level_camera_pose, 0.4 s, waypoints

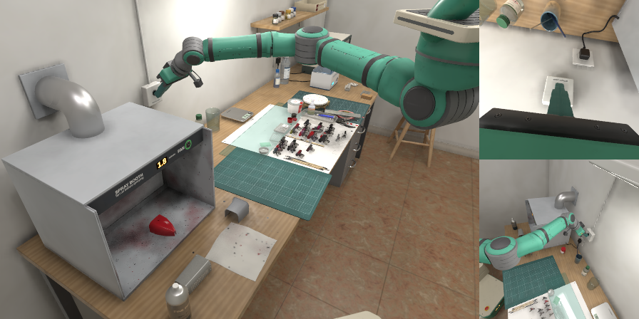R -316 479 1172, -60 71 37, -52 1 -85, 0. Camera 770, 1 56 83, 100 -1 0
R421620543440571537448501415000

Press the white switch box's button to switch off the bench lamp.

R420620544440571537448501415000
